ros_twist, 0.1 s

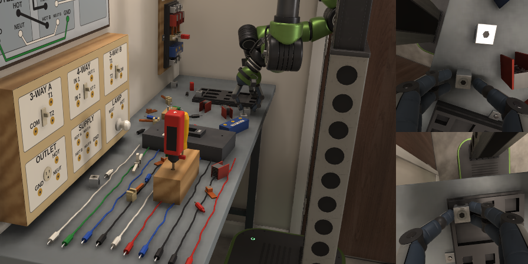R 206 -244 894, -17 4 -98, 1 100 4, 20, tips 0 -19 145, 12 18 146, -12 18 146. L 208 -55 884, -3 -2 -100, 96 28 -3, 32, tips 0 25 145, 12 -24 146, -12 -24 146. Base. Camera -35 1703 1492, 22 -90 -38, -97 -25 4

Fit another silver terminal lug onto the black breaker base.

right_twist: {linear: {x: 0.000, y: 0.000, z: 0.000}, angular: {x: 0.00, y: 0.00, z: 0.00}}
right_gripper: {position: 0.005}
right_thumb: {thumb_x: 0.000, thumb_y: 0.000, thumb_z: 0.000}
right_index: {index_x: 0.000, index_y: 0.000, index_z: 0.000}
right_middle: {middle_x: 0.000, middle_y: 0.000, middle_z: 0.000}
left_twist: {linear: {x: 0.000, y: 0.000, z: 0.000}, angular: {x: 0.00, y: 0.00, z: 0.00}}
left_gripper: {position: 0.025}
left_thumb: {thumb_x: 0.000, thumb_y: -0.010, thumb_z: 0.000}
left_index: {index_x: 0.000, index_y: 0.013, index_z: 0.000}
left_middle: {middle_x: 0.000, middle_y: 0.010, middle_z: 0.000}
cmd_vel: {linear: {x: 0.000, y: 0.000}, angular: {z: 0.00}}
